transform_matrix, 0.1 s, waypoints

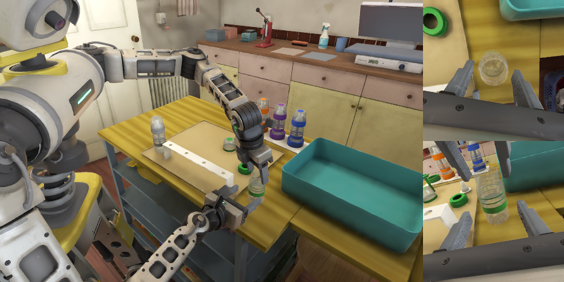R 463 58 61, 72 67 -19, 68 -73 0, 72. L 503 99 109, 22 11 -97, 41 -91 0, 60. Base. Camera 337 -503 603, 4 85 -53, 100 -6 -2
right matrix: 0.138 0.683 0.717 0.463 0.130 -0.730 0.671 0.058 0.982 0.001 -0.189 0.061; gripper: 0.072
left matrix: 0.883 0.413 0.223 0.503 0.399 -0.911 0.105 0.099 0.246 -0.004 -0.969 0.109; gripper: 0.060
base: 0.000 0.000 0.000

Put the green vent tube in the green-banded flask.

right matrix: 0.131 0.689 0.712 0.485 0.126 -0.724 0.678 0.087 0.983 0.000 -0.182 0.061
left matrix: 0.881 0.418 0.220 0.507 0.405 -0.908 0.105 0.149 0.244 -0.003 -0.970 0.139
